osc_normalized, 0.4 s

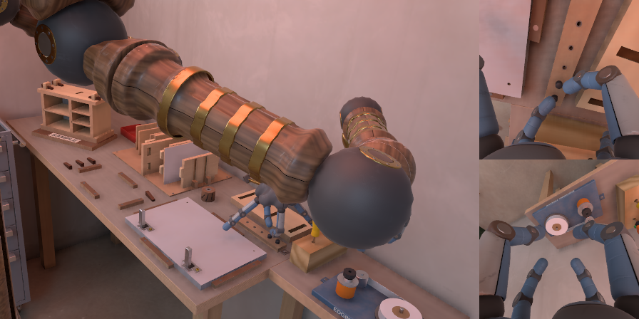R 624 -478 293, 28 -12 -95, 93 29 23, 70, tips 0 -45 179, 45 0 179, 0 45 179, -45 0 179. L 737 -103 45, 0 1 -100, 48 88 0, 24, tips 0 22 163, 146 0 158, 0 -22 163, -145 0 159. Base. Camera -194 -890 822, 63 66 -41, 75 -66 10

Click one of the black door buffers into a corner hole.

[-0.001, 0.003, 0.002, 0.000, 0.000, 0.000, 0.29, 0.000, 0.000, 0.000, 0.000, 0.000, 0.000, 0.000, 0.000, 0.000, 0.000, 0.000, 0.000, 0.003, -0.002, -0.035, 0.000, 0.000, 0.000, 0.75, 0.000, 0.000, 0.000, 0.000, 0.000, 0.000, 0.000, 0.000, 0.000, 0.000, 0.000, 0.000, 0.000, 0.000, 0.000]
